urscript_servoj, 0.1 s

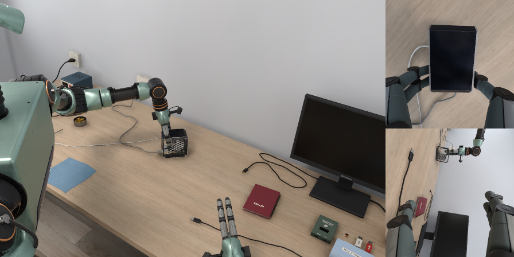R joints 26 -3 61 88 -80 -106, 588 17 146, 15 99 -1, -22 5 97, 126, tips 0 -75 146, 12 74 147, -12 74 147. L joints 9 57 82 58 -84 81, 487 564 83, 19 -1 -98, -4 -100 0, 67, tips 0 45 145, 12 -38 139, -12 -38 139. Torso joints 662. Camera 318 -655 915, 19 82 -54, 98 -19 5
servoj([0.4579, -0.0438, 1.0583, 1.5304, -1.4011, -1.8563]) # right
rq_move(0) # right
set_thumb([0.000, -0.075, 0.146]) # right
set_index([0.012, 0.074, 0.147]) # right
set_middle([-0.012, 0.074, 0.147]) # right
servoj([0.1632, 0.9925, 1.4386, 1.0109, -1.4652, 1.4185]) # left
rq_move(120) # left
set_thumb([0.000, 0.045, 0.145]) # left
set_index([0.012, -0.038, 0.139]) # left
set_middle([-0.012, -0.038, 0.139]) # left
set_torso([0.662])

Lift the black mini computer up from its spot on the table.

servoj([0.1630, 0.9927, 1.4397, 1.0112, -1.4653, 1.4193]) # left
rq_move(158) # left
set_thumb([0.000, 0.040, 0.138]) # left
set_index([0.012, -0.033, 0.132]) # left
set_middle([-0.012, -0.033, 0.132]) # left
